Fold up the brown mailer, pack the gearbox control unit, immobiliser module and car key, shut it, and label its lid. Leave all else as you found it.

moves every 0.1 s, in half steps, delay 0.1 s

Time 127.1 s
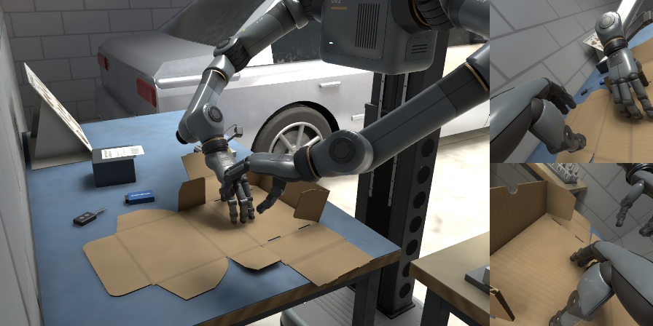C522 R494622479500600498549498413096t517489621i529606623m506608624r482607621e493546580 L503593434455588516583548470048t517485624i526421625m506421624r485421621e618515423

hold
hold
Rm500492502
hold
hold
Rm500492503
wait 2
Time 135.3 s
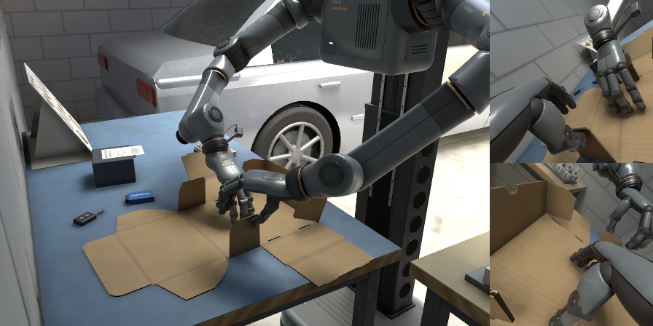C522 R494622479500600497549498413096t517489622i529606623m506607625r482607621e493546580 L500603439455587519580549466047t519484623i526421625m506421624r485421621e611521423

Rt501503500 L468512539500512500500
L471522530500514500500
L475530520502514499500
Rt501503501m500493502 L477534515502512499500
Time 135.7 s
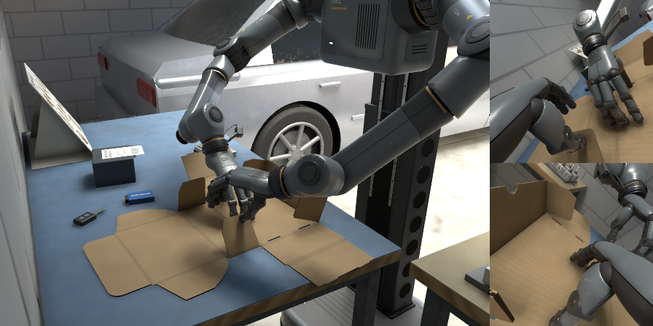C522 R494622479500600498549498413096t517489621i529606623m506607624r482607621e493546580 L495605447456587524575550458047t517485623i526421625m506421624r485421621e604524424

L480536510500508500500t499500500
L483534507500504500500
L489532505
Rm500493503 L493526504t500501500e485512507
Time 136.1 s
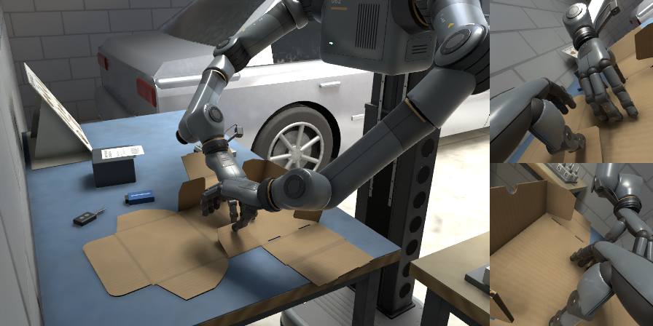C522 R494622479500600498549498413096t517489621i529606623m506607624r482607621e493546580 L491612450458587527573550454047t516485623i526421625m506421624r485421621e596528426

L494520502
hold
Lt500501501
Rm500493502
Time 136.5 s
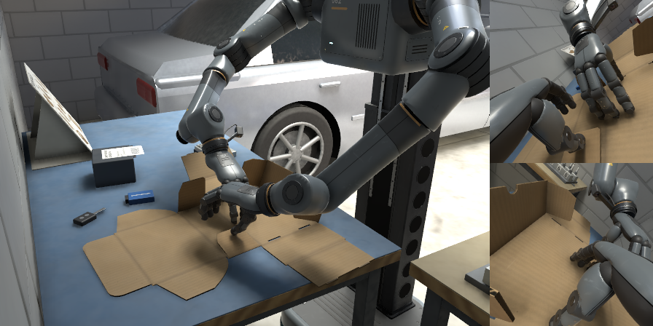C522 R494622479500600497549498413096t517489622i529606623m506607625r482607621e493546580 L491615450458587526573550454047t516484624i526421625m506421624r485421621e594529427

hold
Lt501502500
hold
Lt501503500
hold
hold
Rm500493501 Lt500503500
hold
Lt500504500
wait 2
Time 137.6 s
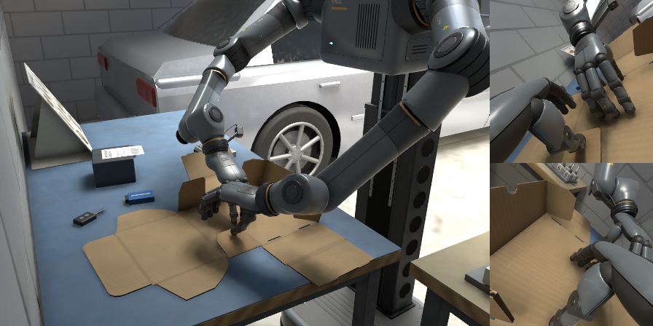C522 R494622479500600498549498413096t517489622i529606623m506607624r482607621e493546580 L491614450458587526573550454048t517485623i526421625m506421624r485421621e594529427

hold
Lt501504501
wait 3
Rm500493502
hold
hold
L501490498t500504500
Rm500493503 L506468494500498500500
L515452481500492500500
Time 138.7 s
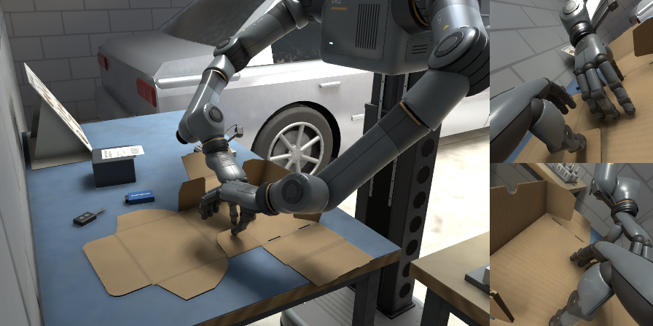C522 R494622479500600498549498413096t517489622i529606623m506607624r482607621e493546580 L491614450458587526573550454049t517487624i526421625m506421624r485421621e594528427

L528454468502484499500t500501499
L538466459502480499500t500498499
Rm500493502 L540478452500480500500t500497500
L536486447499482498500
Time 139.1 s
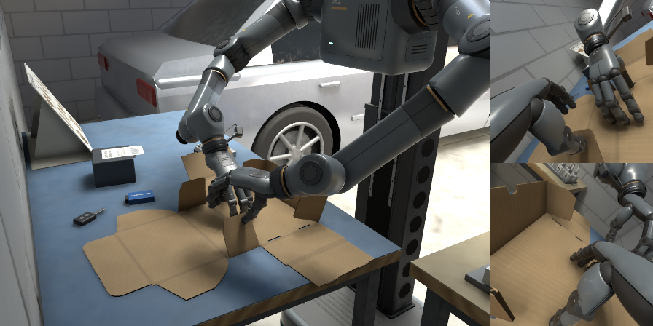C522 R494622479500600497549498413096t517490622i529606623m506607625r482607621e493546580 L497604444455587522578550462051t517488623i526421625m506421624r485421621e606523424

L530484449499484496500
Rm500493501 L515466468499490496500t500499500
L502450487
L497464497
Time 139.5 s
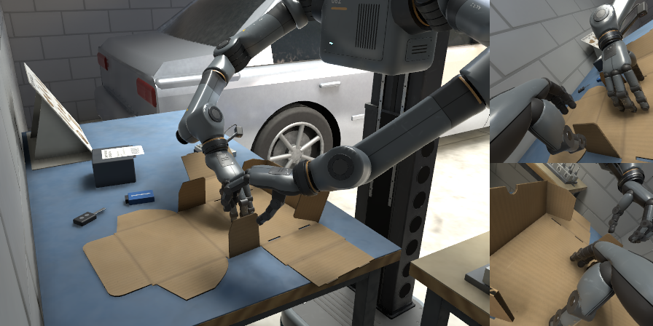C522 R494622479500600497549498413096t517489622i529606623m506607625r482607621e493546580 L503598435455588516583548470049t517486624i526421625m506421624r485421621e616518423

L498488499
hold
hold
hold
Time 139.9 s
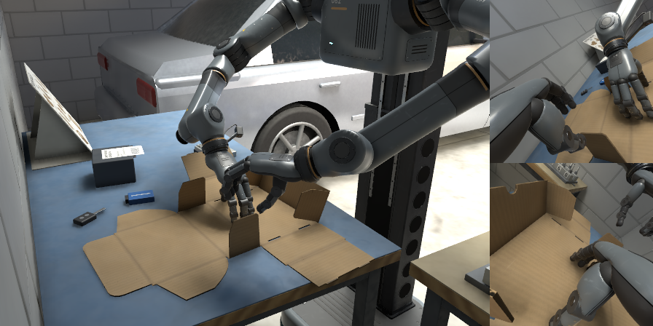C522 R494622479500600498549498413096t517489622i529606623m506607624r482607621e493546580 L504593434455588516583548470048t517486624i526421625m506421624r485421621e618515422

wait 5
Rt500503500
hold
Rm500493503
Rt500503501
hold
Rm500493502
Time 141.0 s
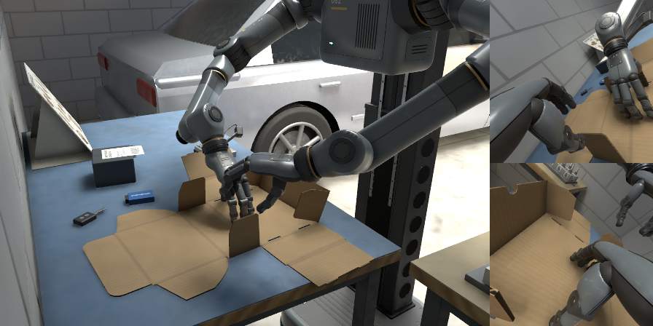C522 R494622479500600497549498413096t517489621i529606623m506607625r482607621e493546580 L503593435455588516583548470048t517486624i526421625m506421624r485421621e618515422

Lt500503500i501496501m500504498r500501500
Lt499511501i501487502m500517489r501515494
Lt500520500i502481501m500530472r502533478
Lt500523498i502482498m500529460r502535459
Lt500517497i501487497m500515466r501522457
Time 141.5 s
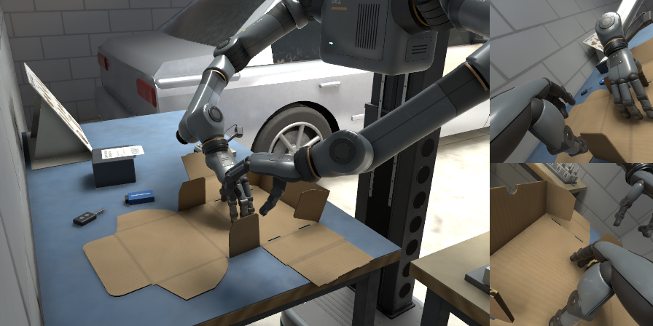C522 R494622479500600497549497413096t517489622i529606623m506607625r482607621e493546580 L503593435455588516583548470056t516496625i528408627m506440612r486438613e618515422

Lt500509498m500505480
Rm500494501 Lm500501492r500502489
Lm500501496r500500494
hold
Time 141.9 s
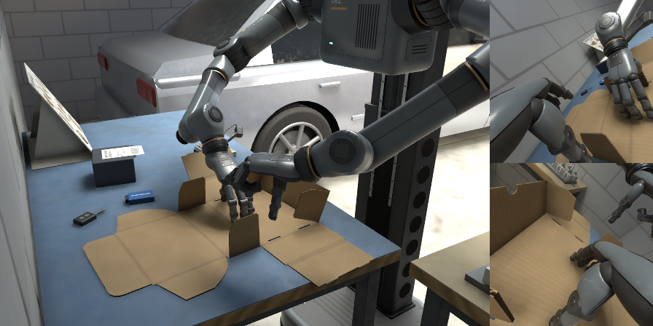C522 R494622479500600497549498413096t517489622i529606623m506607625r482607621e493546580 L503593435455588516583548470071t516513622i529396624m506456577r487460571e618515423

hold
hold
L521510487499508498500t501499500i500501500
L547518477499514496500t500494502i499507501
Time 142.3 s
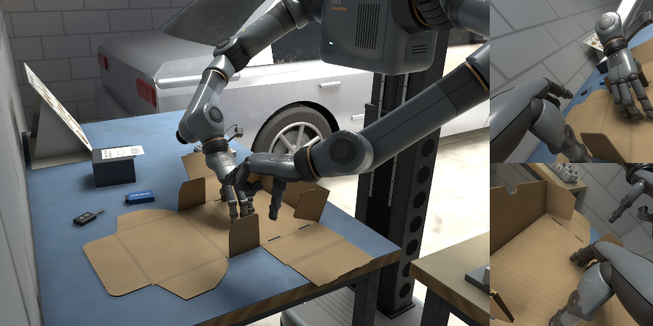C522 R494622479500600498549498413096t517489622i529606623m506607624r482607621e493546580 L504593435455588516582548470071t517513622i529395624m506456575r487460567e618515423

L561520473499518496500t500489502i499511501
Rm500494502 L561520475499518496500t500485500i499509499
L559520476499518496500t500487497i499506499
L558520476499520496500t500490492i499507493
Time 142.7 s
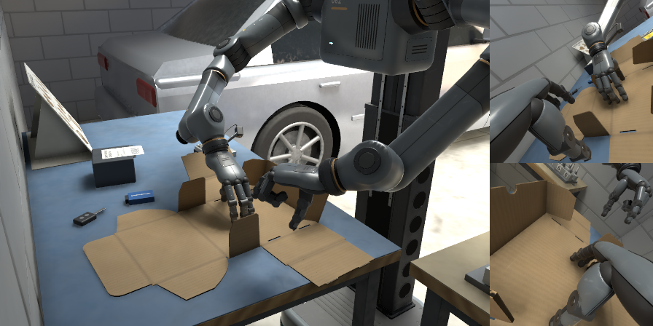C522 R494622479500600498549498413096t517489622i529606623m506607624r482607621e493546580 L517597429459589520579545459050t517499624i528409625m506456575r487460567e619510422

L558522476498520494500i499510488
L555524475498518494500t500496493i500504493
L553530475499516496500t500496494i500502494e493502498
L549536477499516496500t500493498i499505500m500500499r500500499
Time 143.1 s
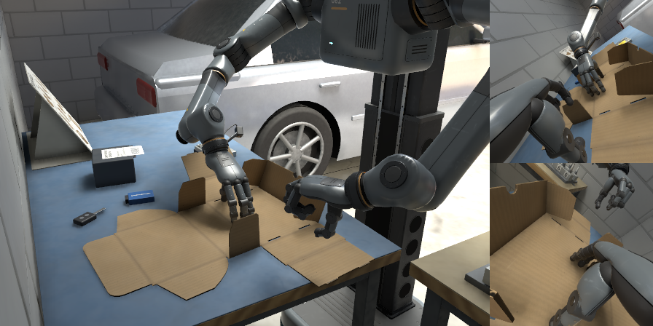C522 R494622479500600498549498413096t517489622i529606623m506607624r482607621e493546580 L531602424465591524574542447037t517490615i527417616m506456575r487460567e620508422

L545540476499516496500t500499498i500502497m500500501r500500499
L541546477499514496500t500495499i499505499m500500499
L532548482499512496500t500502498i500498498m500500501r500500501
Rm500494503 L523548485499508498500t500502499r500500501
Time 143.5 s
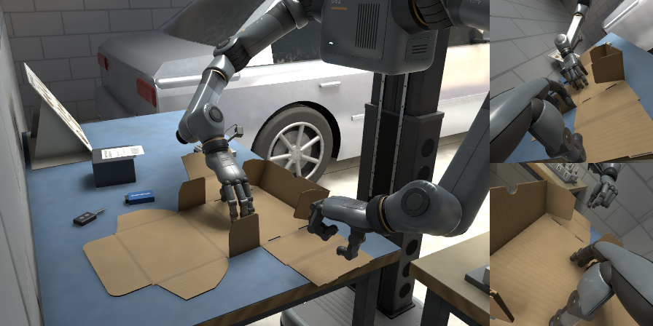C522 R494622479500600498549498413096t517489622i529606623m506607624r482607621e493546580 L541610419470592526568540439030t517486612i527422614m506456574r487460566e618512422

L515548489499506498500t500503500
L510546491
L503544495
L499540496
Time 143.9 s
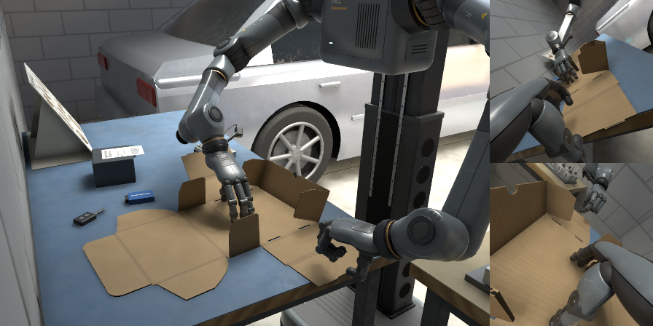C522 R494622479500600497549497413096t517490622i529606623m506607625r482607621e493546580 L544620417472592527566539436034t517488612i527419613m506456575r487460567e614519423

Rm500494501 L497526497
hold
hold
hold
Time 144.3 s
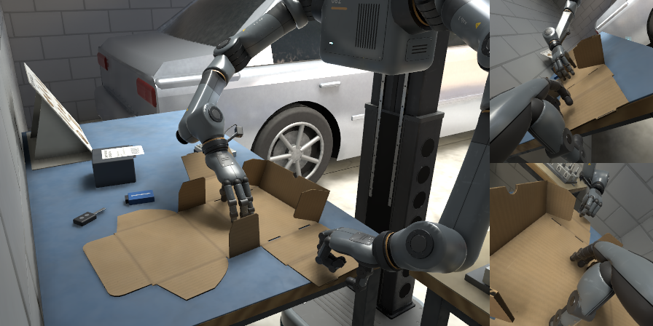C522 R494622479500600498549498413096t517489622i529606623m506607625r482607621e493546580 L545624417472592527566539436034t517488612i527419613m506456575r487460567e612524424

hold
hold
L498502499
hold
hold
hold
hold
hold
hold
Rt501503500
hold
hold
Rm500493502
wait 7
Rm500492502
hold
hold
L483510491
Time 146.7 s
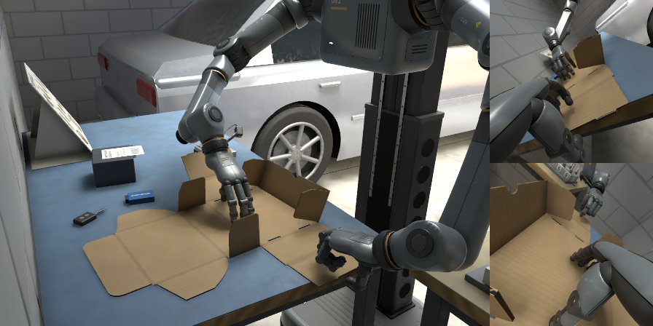C522 R494622479500600498549498413096t517489621i529606623m506608624r482607621e493546580 L545624417472592527566539436034t517488612i527419613m506456575r487460567e612524424

L469518487
L467516493
Rt500503501 L471510502
Rm500492502 L476504510
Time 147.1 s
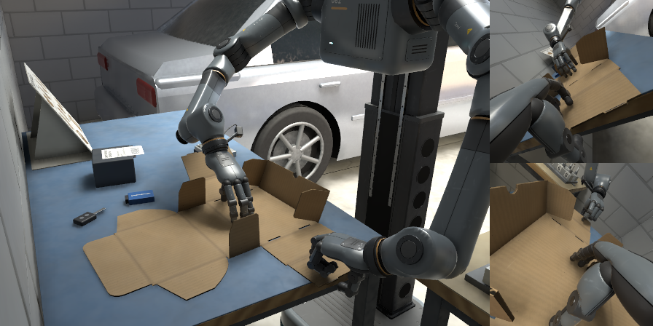C522 R494622479500600498549498413096t517489621i529606623m506607624r482607621e493546580 L540626416472592527566539436034t517488612i527419613m506456575r487460567e608528425

L479500513
Rt500503501 L485492507
L494482500
L498476499
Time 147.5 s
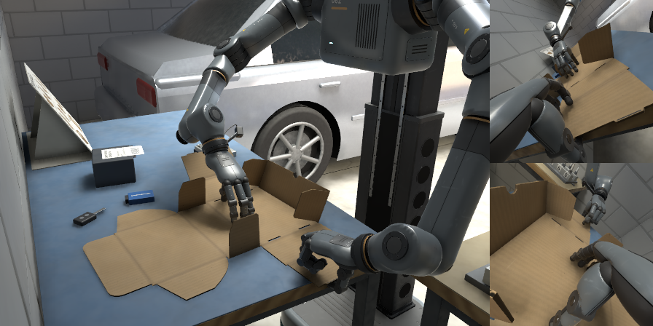C522 R494622479500600498549498413096t517489621i529606623m506607624r482607621e493546580 L536626418472592527566539436034t517488612i527419613m506456575r487460567e607527425

L498472499e506472492
L494470502
L494468506
L494462514499500498500
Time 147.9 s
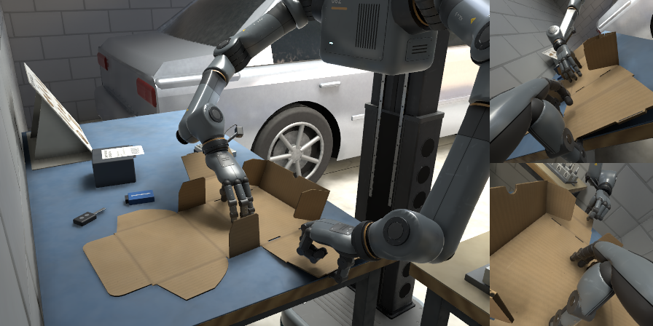C522 R494622479500600498549498413096t517489622i529606623m506607624r482607621e493546580 L536619419472592527566539436034t517489612i527419613m506456575r487460567e609521423

Rm500493503 L496458522499502496500
L497460532499500496500
L502466539497502497500
Rm500493502 L505474544497506497500
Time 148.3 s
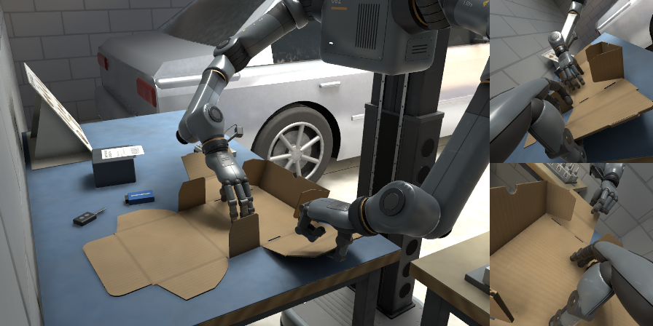C522 R494622479500600497549498413096t517489622i529606623m506607625r482607621e493546580 L536611424473593525567537435035t517489612i527419613m506456575r487460567e614513422

L507486544499510496500
L498510536502508499500
L487532527506502505500t501499499
L482546522
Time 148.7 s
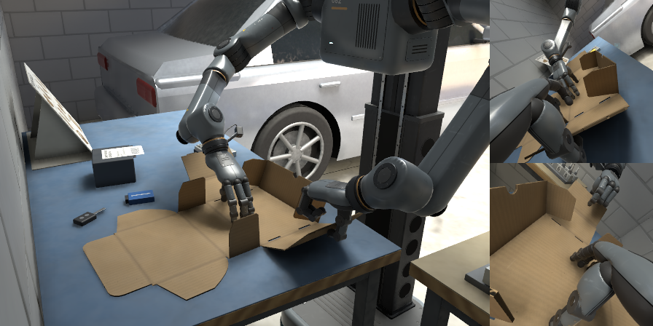C522 R494622479500600497549497413096t517489622i529606623m506607625r482607621e493546580 L537607433476594525564535431035t517489612i527419613m506456575r487460567e617508422

L483546520502500499500t501498500
Rm500494501 L484516515494500495500
L482484518491500490500
L479464521487500485500e495450497
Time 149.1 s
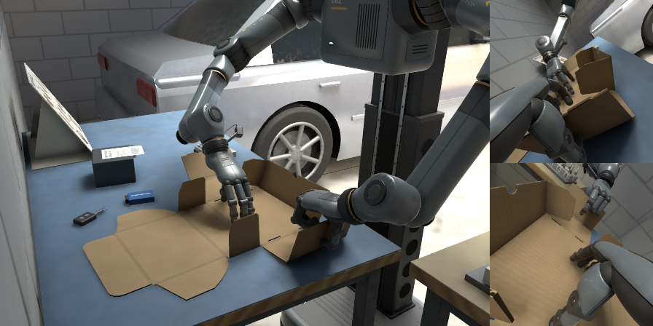C522 R494622479500600497549497413096t517489622i529606623m506606625r482607621e493546580 L535614437476594525564535431035t517489611i527419613m506456575r487460567e614513422

L475460527485500484500
L469460535485500484500
L469464535487500485500t501497500
L490486507499500496500
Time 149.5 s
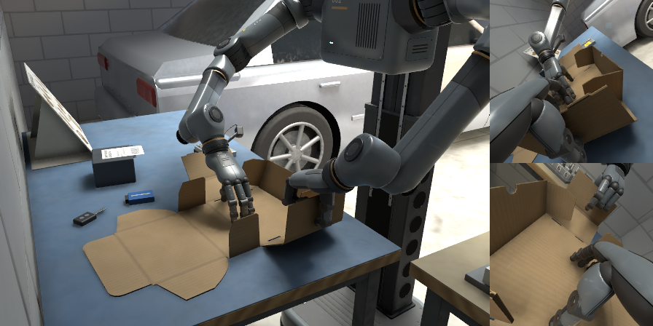C522 R494622479500600498549498413096t517489622i529606623m506607624r482607621e493546580 L531605442486598514567520428036t517490612i527419613m506456575r487460567e613502422

L515508473511500509500
Rm500494502 L530512449517500516500t500497500r500500499
L537506443517500516500
L536500445512500513500
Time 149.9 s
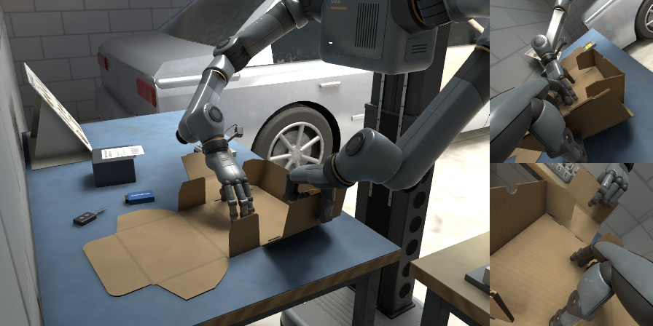C522 R494622479500600498549498413096t517489622i529606623m506607624r482607621e493546580 L533604439483597518566525429033t518487612i527419613m506456575r487460567e615503422

L532490446509498508500
L532464446t500501500r500500501
L529442451
L518456469
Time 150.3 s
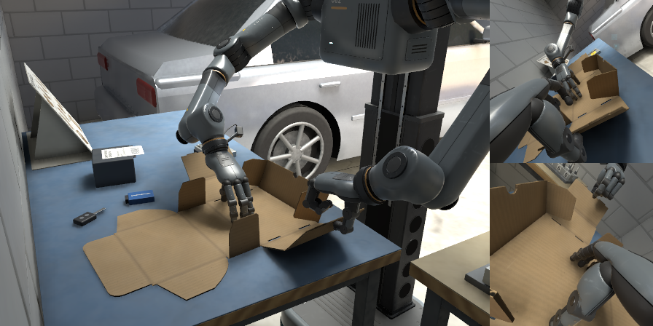C522 R494622479500600498549498413096t517489622i529606623m506607624r482607621e493546580 L541600428477594525564534431033t518487612i527419613m506456575r487460566e621503422

Lt500501500
hold
hold
hold
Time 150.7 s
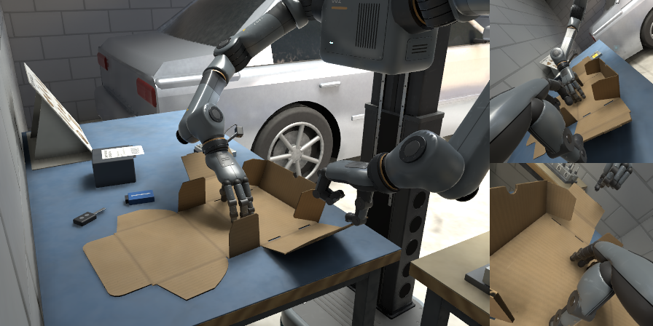C522 R494622479500600498549498413096t517489622i529606623m506607624r482607621e493546580 L543594424477594525564534431034t518488612i527419613m506456575r487460567e624500423

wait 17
Rm500494503
hold
hold
hold
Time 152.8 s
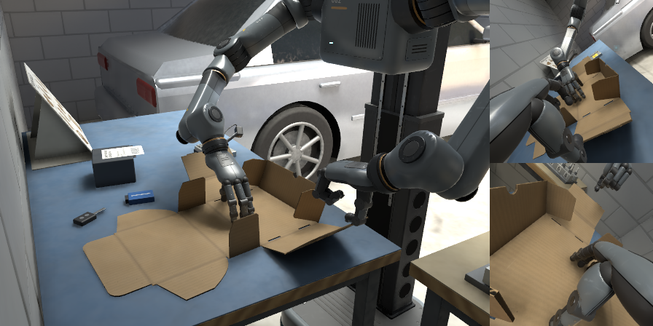C522 R494622479500600497549497413096t517490622i529606623m506607625r482607621e493546580 L543594424477594525564534431034t517488612i527419613m506456575r487460567e624500423

hold
Rm500494501 L497502497
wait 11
Rm500494501
hold
hold
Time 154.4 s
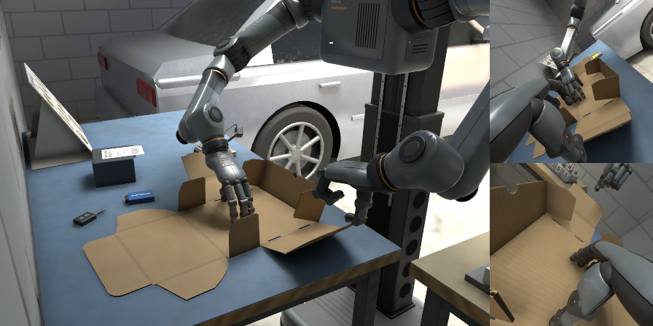C522 R494622479500600498549498413096t517489622i529606623m506607624r482607621e493546580 L543594424477594525564534431034t517488612i527419613m506456575r487460567e624500423

hold
Rm500494502
Rt501503500
Lt500501501i500498503m500500501
Lt499506507i501491509m500498515r500501507
Lt499515511i501483511m500483536r500495531
Lt500520508i502481507m500452545r498464551
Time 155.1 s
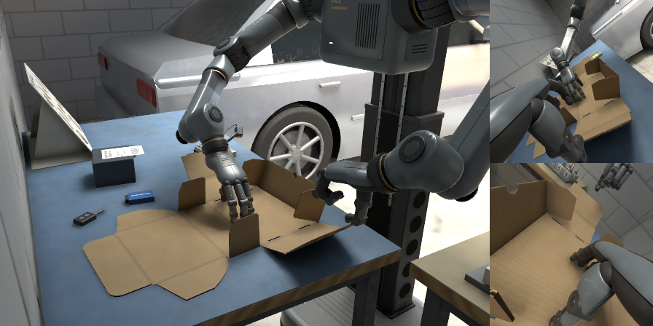C522 R494622479500600498549498413096t517489621i529606623m506608624r482607621e493546580 L543594424477594525564534431038t517490614i527415617m506456579r487460569e624500423

Lt501517503i501486501m500442531r495436543
Rm500493503 Li501493499m500461512r495441521
Lt500504500m500480501r497470502
Lt500502500m500491500r499488498
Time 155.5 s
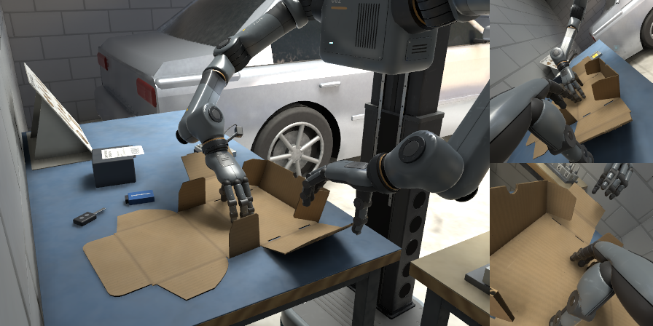C522 R494622479500600498549498413096t517490621i529606623m506608624r482607621e493546580 L543594424477594525564534431096t517511622i529395623m506402625r483405623e624500423

hold
hold
Lr500499500
Rm500492502
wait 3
Rm500492501
hold
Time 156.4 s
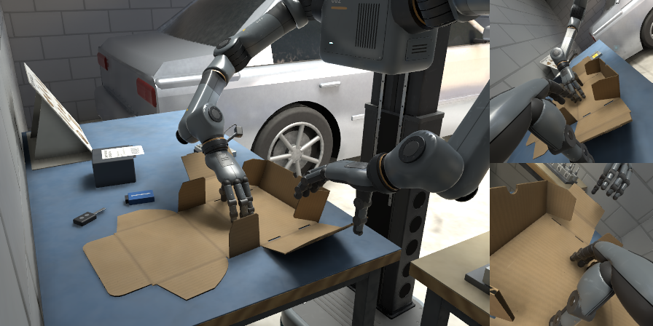C522 R494622479500600497549498413096t517489621i529606623m506607625r482607621e493546580 L543594424477594525564534431096t517513622i529394623m506393625r482393621e624500423

hold
Rt500503501
Rm500492502
Rt500503501
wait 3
Rm500493503
R496516507504502501500t500514503i500496501m500492501r500495500 L493502511499502498500
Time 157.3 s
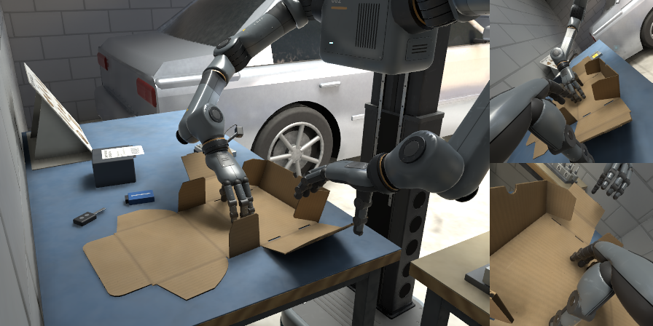C522 R494622479500600498549498413096t517489621i529606623m506607624r482607621e493546580 L543594424477594525564534431096t517513622i529394623m506393625r482393621e624500423

R496496507501502502500t500513503m500493501 L480502544494502494500
R495474506499504502500t500512502i500496501m500494500r500495500 L467500571488504489500e496480501
R497454503494504502500i499494501m500495500r500495500 L462498583486504488500e487478500
R497446503492504502500t500503500i499494500m500496500r500495500 L465498584486504490500e479484498
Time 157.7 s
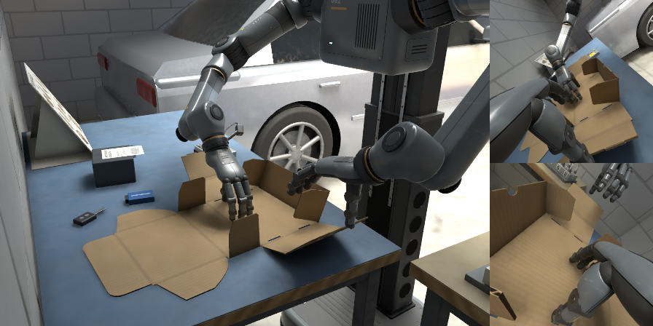C522 R494620479499600497548498412085t517500624i529602625m506601625r482602621e491545582 L540595432481596521565528429096t517513622i529394623m506393625r482393621e623498423

R499448502494504502500t500503500m500495500r500495500 L464500582488504489500
R496450501494502502500t500503500i500497500m500495500r500495500 L459502579488504489500
R491454499494502502500t500503500i500495500m500495500r500495500 L454506575489502491500
R484460501494502502500t500503500m500495500r500495500 L451508573489502491500
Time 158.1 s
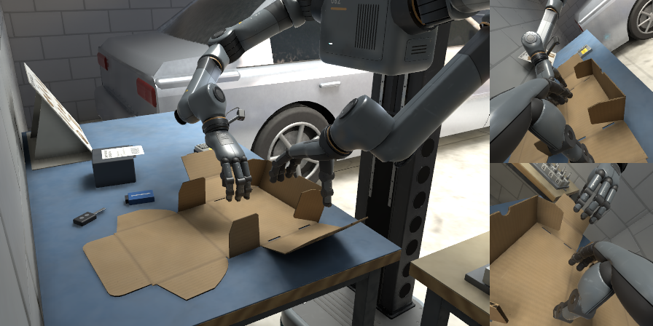C522 R493608480497600492545494411075t517504624i528595625m506595625r483595621e488540587 L532595450490599511564515425096t517513622i529394623m506393625r482393621e616495423

R471466502496502499500t500503500i500496500m500495500r500495500 L449508574489504491500
R461474503498502499500t500503500i500496500m500495500r500495500 L452516569491504492500
R455482503498502501500t500503500i500496500m500495500r500495500 L459536558492502494500
R455486503t500503500i500496500m500495500r500495500 L470556545494502494500
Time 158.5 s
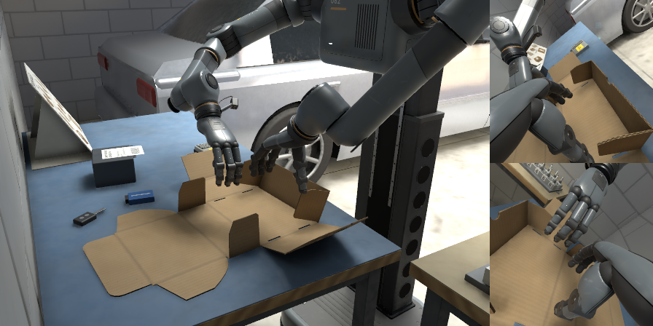C522 R487601480496599489544492411066t517507624i527590625m506589625r484589621e487537590 L522597466497600503563504423096t517513622i529394623m506393625r482393621e599493423

R454490501t500503500i500496500m500495500r500495500 L481570527
R453494502t500503500i500496500m500495500r500495500 L491574513498500501500
R453498502t500503500i500496500m500495500r500495500 L497570505
R453500504t499503500i500496500m500495500r500495500 L501558502
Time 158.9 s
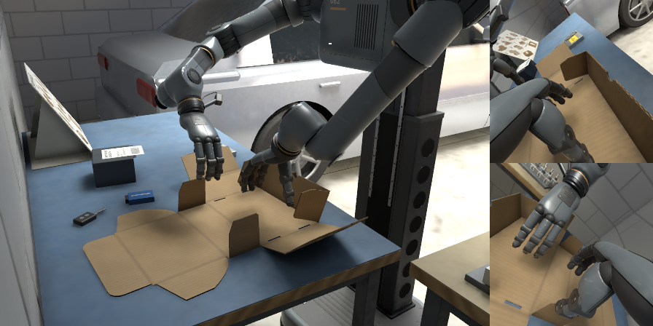C522 R477598481496599488544491410057t517511624i527585625m506583625r484583621e487536589 L517611472500600500563500422096t517513622i529394623m506393625r482393621e587503425

R451504504t499503500i500495500m500495500r500495500 L500546500500500500500
R457510503t500504500i500495500m500495500r500495500 L500536500
R473522502i500495500m500495500r500495500 L500530500
R485532500t500504500i500495500m500495500r500495500 L503534497
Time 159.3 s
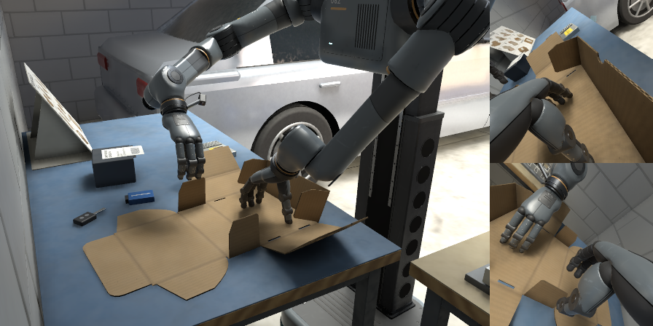C522 R467599482496599488544491410047t517514624i526579625m506577625r485577621e487537586 L517621473500600500562501422096t517513622i529394623m506395624r482393621e586512426

R489540499t500504500i500495500m500495500r500495500 L503532497m500498501
R491542497t500504500i499495500m500495500r500495500
R491540497t500505500i499494500m500495500r500495500 Lm500497502
R495536497t500505500i499494500m500495500r500495500
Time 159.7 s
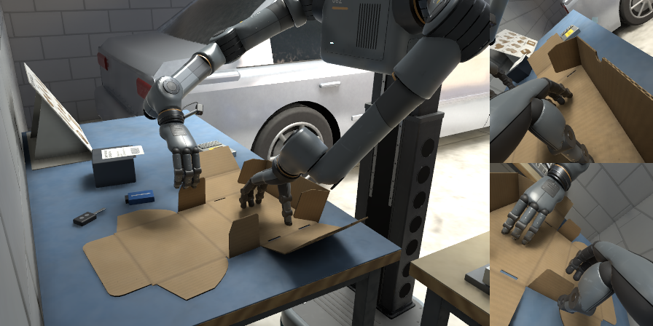C522 R465606482496599488544491410036t517519624i526573625m506571625r485571621e489541584 L517622473497600502563503422096t517514622i529394623m506395623r482393621e588514426

R497534497t500505500i499494500m500495500r500495500 Lm500496502
R497530497t500505500i499494500m500494500r500495500 Lm500495502
Rt500505500i499494500m500494500r500495500 L503530497
Rt500506500i499494500m500494500r500495500 Lm500494502
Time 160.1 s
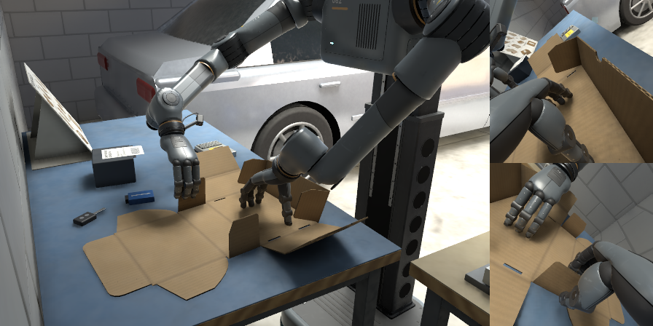C522 R465613482496599488544491410024t517524624i525565625m506564625r486564621e491544582 L517621473497600502562503422096t517514622i529394623m506395624r482393621e588514426

Rt500506500i499494500m500494500r500495500
Rt500506500i499494500m500494500r500495500 Lt500498501m500493502
Rt500506500i499493500m500494500r500495500
Rt500506500i499493500m500495500r500495500 Lm500492501
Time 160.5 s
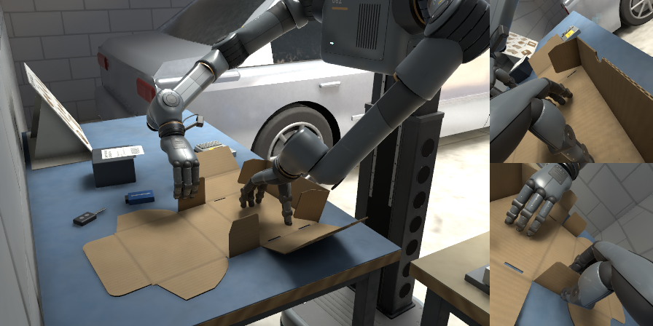C522 R465613482496599488544491410009t517531624i524558625m506557625r486558621e491544582 L517621473496600502562504422096t517513622i529394623m506395625r482393621e589515425

Rt500506499r500495500
Rt500504499i500497499m500498499r501493500 Lm500492500
Rt501511496i500494497m500496497r501494500
Rt502518493i499491495m500493496 Lm500491499
